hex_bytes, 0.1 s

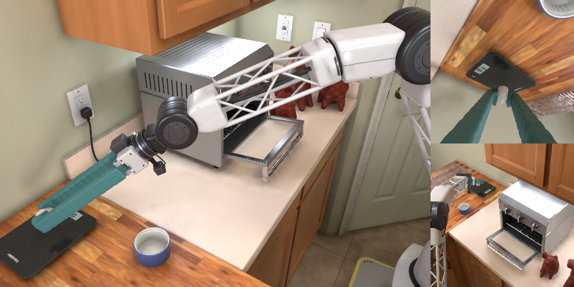R -413 630 626, -80 59 -8, 9 0 -100, 26. Camera 1641, 0 56 83, 100 0 0

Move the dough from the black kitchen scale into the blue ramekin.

7FD8027F6800800800DDE
